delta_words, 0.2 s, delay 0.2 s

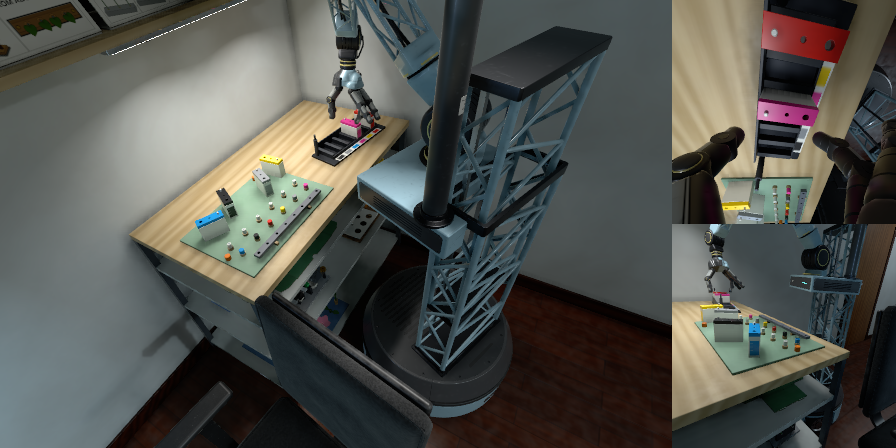R -22 671 1278, -11 97 -22, 84 -3 -55, 92, tips 0 -66 177, 30 123 159, 0 50 178, -30 124 158. Base. Camera 1606, -7 70 71, 100 9 0

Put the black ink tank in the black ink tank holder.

R left 76 up 4 near 71 tipaway 2 ccw 28 tipright 1 open 6t500504499i500502499m500510500r500502499 B500500500
